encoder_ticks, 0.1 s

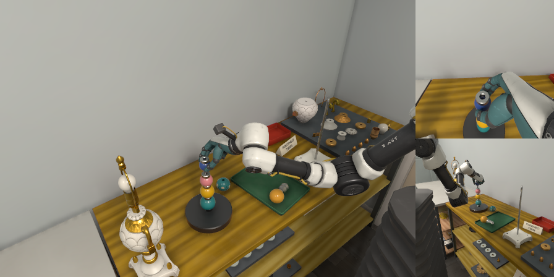R joints 19 17 97 -16 -78 91, 558 -416 253, 58 9 -81, 16 -99 0, 32, tips 15 22 124, 24 68 125, 7 70 125, -10 43 56, -22 41 51. Torso joints 443. Base. Camera 578 289 855, -4 -82 -58, -99 9 -6
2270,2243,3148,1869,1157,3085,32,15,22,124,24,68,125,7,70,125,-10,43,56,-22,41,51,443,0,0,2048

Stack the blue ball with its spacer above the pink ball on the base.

2261,2240,3136,1864,1177,3094,16,16,40,120,23,59,123,6,61,123,-10,44,55,-21,41,51,443,0,0,2048
